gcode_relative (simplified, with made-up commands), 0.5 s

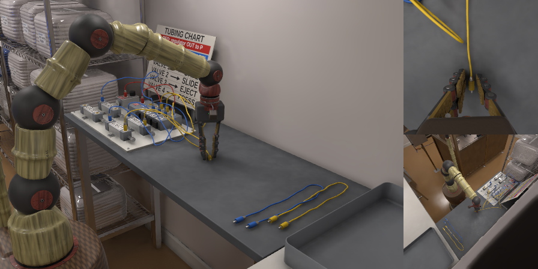R 615 10 21, 0 0 -100, 90 -45 0, 24. Camera -170 -1027 635, 54 75 -39, 81 -59 0

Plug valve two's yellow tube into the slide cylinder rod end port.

G91 G1 X-0.2 Y-0.9 Z0.1 A0.0 B0.1 C0.0 S6.8
